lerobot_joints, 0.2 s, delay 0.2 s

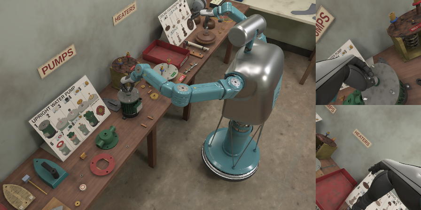R joints 75 62 -28 127 60 -80 38, 542 -270 339, 41 9 -91, 89 19 42, 96, tips 15 -12 123, 21 106 124, 4 106 125. L joints 121 57 -110 78 75 -61 45, 653 440 201, 0 0 -100, -94 -34 0, 7, tips 15 -36 124, 23 -56 124, 6 -61 126. Torso joints 209. Base. Camera -118 1330 1347, 36 -57 -74, -85 -53 0
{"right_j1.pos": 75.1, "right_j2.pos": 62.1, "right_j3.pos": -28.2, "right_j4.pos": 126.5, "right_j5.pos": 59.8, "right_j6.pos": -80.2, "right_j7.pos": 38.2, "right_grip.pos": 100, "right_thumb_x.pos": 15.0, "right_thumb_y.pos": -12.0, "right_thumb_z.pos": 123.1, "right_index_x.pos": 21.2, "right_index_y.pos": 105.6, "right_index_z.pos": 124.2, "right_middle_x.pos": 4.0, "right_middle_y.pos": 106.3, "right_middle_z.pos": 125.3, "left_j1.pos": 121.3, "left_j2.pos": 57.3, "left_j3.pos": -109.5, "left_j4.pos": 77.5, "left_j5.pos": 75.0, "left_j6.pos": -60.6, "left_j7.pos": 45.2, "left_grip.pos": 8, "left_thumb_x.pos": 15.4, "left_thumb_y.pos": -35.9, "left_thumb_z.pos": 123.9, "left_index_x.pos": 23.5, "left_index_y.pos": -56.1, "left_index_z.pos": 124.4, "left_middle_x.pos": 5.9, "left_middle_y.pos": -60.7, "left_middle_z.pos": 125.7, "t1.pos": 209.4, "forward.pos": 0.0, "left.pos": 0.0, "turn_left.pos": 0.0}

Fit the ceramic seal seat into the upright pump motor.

{"right_j1.pos": 75.0, "right_j2.pos": 62.1, "right_j3.pos": -28.1, "right_j4.pos": 126.6, "right_j5.pos": 59.8, "right_j6.pos": -80.1, "right_j7.pos": 38.2, "right_grip.pos": 100, "right_thumb_x.pos": 15.0, "right_thumb_y.pos": -12.0, "right_thumb_z.pos": 123.1, "right_index_x.pos": 21.2, "right_index_y.pos": 105.6, "right_index_z.pos": 124.3, "right_middle_x.pos": 4.0, "right_middle_y.pos": 106.3, "right_middle_z.pos": 125.3, "left_j1.pos": 121.2, "left_j2.pos": 57.3, "left_j3.pos": -109.5, "left_j4.pos": 77.7, "left_j5.pos": 74.9, "left_j6.pos": -60.7, "left_j7.pos": 45.4, "left_grip.pos": 10, "left_thumb_x.pos": 14.7, "left_thumb_y.pos": -34.1, "left_thumb_z.pos": 124.6, "left_index_x.pos": 23.4, "left_index_y.pos": -59.2, "left_index_z.pos": 125.3, "left_middle_x.pos": 7.0, "left_middle_y.pos": -58.4, "left_middle_z.pos": 124.9, "t1.pos": 209.5, "forward.pos": 0.0, "left.pos": 0.1, "turn_left.pos": 0.0}
